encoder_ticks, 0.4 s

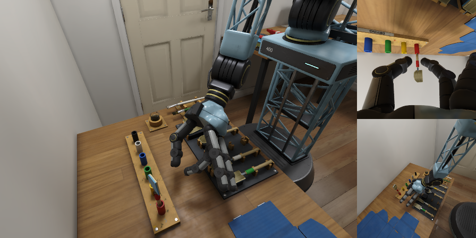R joints -19 40 0 123 -13 -35 -76, 750 274 108, 69 37 -62, -39 91 12, 21, tips 0 -24 176, 30 125 157, 0 21 178, -30 125 157. Torso joints 491. Camera 861 539 495, -28 -72 -64, -92 40 -4
1830,2499,2044,3453,1897,1648,1180,21,0,-24,176,30,125,157,0,21,178,-30,125,157,491

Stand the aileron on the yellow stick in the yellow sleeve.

1971,2448,2167,3452,1755,1891,1307,21,0,-23,176,30,124,157,0,21,177,-30,125,157,491
